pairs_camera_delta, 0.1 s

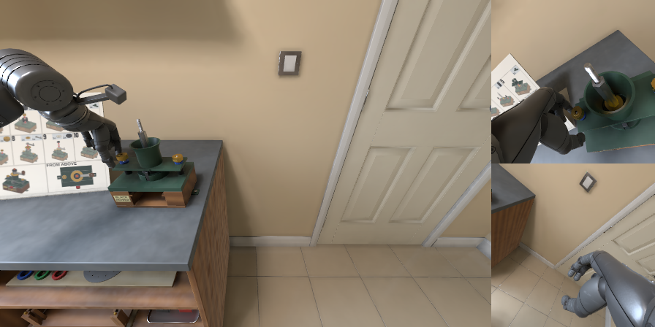R 320 -45 192, 0 86 52, -1 -52 86, 36, tips 15 21 124, 23 72 125, 6 72 126, -10 40 66, -21 39 60. L -342 -15 469, 0 86 52, 26 50 -83, 25, tips 15 -20 124, 14 -76 125, 6 -44 74, -10 -40 66, -21 -39 60. Base. Head 0 17. Camera 365, 0 -85 -52

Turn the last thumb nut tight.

R: position x=+1 y=+0 z=-1 rotation rx=+0.1 ry=+0.0 rz=+0.0 grip=-1 thumb thumb_x=+0 thumb_y=+0 thumb_z=+0 ring ring_x=+0 ring_y=+0 ring_z=-1 little little_x=+1 little_y=+0 little_z=+0 | L: position x=+32 y=+1 z=-3 rotation rx=+0.1 ry=+0.1 rz=+0.1 grip=-1 thumb thumb_x=+0 thumb_y=+0 thumb_z=+0 index index_x=+1 index_y=+3 index_z=+0 middle middle_x=+0 middle_y=+0 middle_z=+0 ring ring_x=+0 ring_y=+0 ring_z=+0 little little_x=+0 little_y=+0 little_z=+0 | head pan=+0.1 tilt=+0.2
